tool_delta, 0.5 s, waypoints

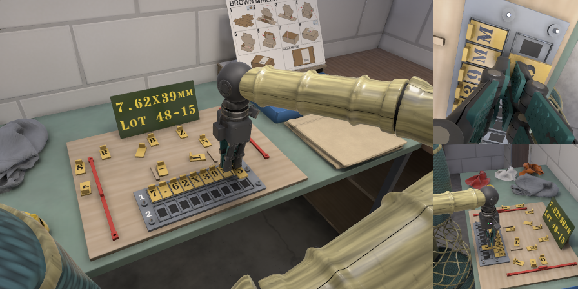R 49 543 629, -1 100 0, 45 0 -89, 5. Base. Camera 632, 1 61 79, 100 -2 0

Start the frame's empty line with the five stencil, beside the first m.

R505506522499501501495
